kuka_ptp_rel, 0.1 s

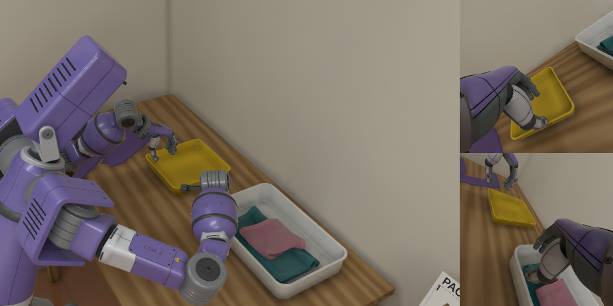R joints 86 50 -58 111 65 -56 11, 543 -94 953, 13 12 -98, 70 69 18, 44, tips 15 17 124, 21 77 125, 4 76 125, -13 77 122. L joints 60 28 -17 119 24 -99 27, 545 196 953, 9 0 -100, -100 1 -9, 44, tips 15 -17 124, 21 -77 125, 4 -77 125, -13 -77 122. Torso joints 409. Base. Camera -259 -1124 2022, 52 64 -57, 79 -61 5

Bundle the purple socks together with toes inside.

R: PTP_REL {A1 0.11, A2 -0.31, A3 -0.10, A4 -0.27, A5 -0.10, A6 -0.12, A7 0.01}
R: GRIP(44.3)
L: PTP_REL {A1 -0.05, A2 0.07, A3 0.13, A4 -0.29, A5 0.14, A6 0.26, A7 -0.15}
SET_base({forward 0.3, left 17.2, turn_left 0.36})
